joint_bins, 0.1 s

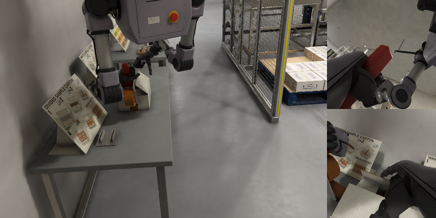R joints 8 -4 102 51 -100 -44, 418 -75 207, -26 35 -90, 43 88 22, 72, tips 15 -12 123, 26 105 124, 5 44 75, -11 40 66, -27 37 59. L joints -19 4 99 122 -97 -37, 203 23 293, -57 -81 14, -68 36 -64, 0, tips 14 -33 121, 20 -31 78, 5 -34 77, -10 -27 74, -25 -29 70. Torso joints 618. Base. Camera -1169 517 814, 81 -37 -46, -45 -89 -7

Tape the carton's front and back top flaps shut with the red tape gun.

146 124 106 115 127 128 189 128 128 128 128 128 128 128 128 128 128 128 128 128 128 128 129 128 127 128 128 128 0 128 128 128 128 128 128 128 128 128 128 128 128 128 128 128 128 128 128 128
